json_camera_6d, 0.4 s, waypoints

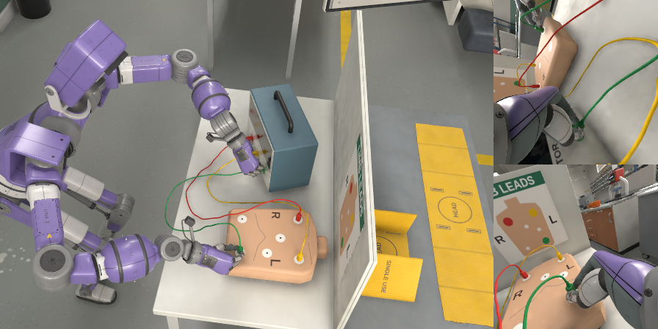R -27 255 1435, 51 -5 86, 74 54 -41, 0, tips 19 37 124, 16 59 126, 7 45 62, -10 43 56. L 38 15 1687, 51 24 83, -23 -89 40, 1, tips 17 -35 124, 16 -58 125, 7 -45 63, -10 -43 56. Base. Camera 1353, 5 -64 -77
{"right": {"position": [-0.027, 0.255, 1.435], "rotation": [0.442, -0.842, -0.308, 0.739, 0.537, -0.407], "gripper": 0.000, "thumb": [0.019, 0.037, 0.124], "index": [0.016, 0.059, 0.126], "middle": [0.007, 0.045, 0.062], "ring": [-0.010, 0.043, 0.056]}, "left": {"position": [0.038, 0.015, 1.687], "rotation": [-0.831, 0.394, 0.393, -0.233, -0.887, 0.398], "gripper": 0.001, "thumb": [0.017, -0.035, 0.124], "index": [0.016, -0.058, 0.125], "middle": [0.007, -0.045, 0.063], "ring": [-0.010, -0.043, 0.056]}, "base": [0.000, 0.000, 0.000]}

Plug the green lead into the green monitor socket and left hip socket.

{"right": {"position": [-0.027, 0.262, 1.448], "rotation": [0.452, -0.839, -0.302, 0.740, 0.542, -0.398], "gripper": 0.000, "thumb": [0.018, 0.068, 0.109], "index": [0.022, 0.026, 0.109], "middle": [0.006, 0.044, 0.063], "ring": [-0.010, 0.043, 0.056]}, "left": {"position": [0.047, 0.011, 1.691], "rotation": [-0.829, 0.399, 0.393, -0.240, -0.887, 0.394], "gripper": 0.000, "thumb": [0.020, -0.065, 0.110], "index": [0.022, -0.028, 0.110], "middle": [0.007, -0.045, 0.063], "ring": [-0.010, -0.042, 0.056]}, "base": [0.000, 0.000, 0.001]}
